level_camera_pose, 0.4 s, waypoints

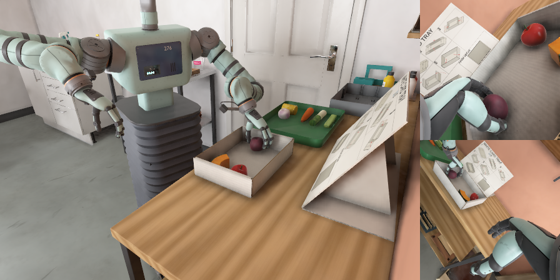R -279 276 626, 0 100 0, 89 0 -46, 65, tips 13 0 105, 18 77 106, 4 78 105. L 144 424 797, 0 100 0, -72 0 69, 52, tips 13 -6 105, 18 -70 105, 3 -72 105. Base. Camera 1315, -2 45 89, 100 4 0
R430569406500600500589500454065t500500500i500500500m500500500 L536606449500600500428500569052t500500500i500500500m500500500 B500500500

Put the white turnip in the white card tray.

R430569406500600500589500454066m499500501 L536605449500600500428500569058t500502500i500496500m500497500
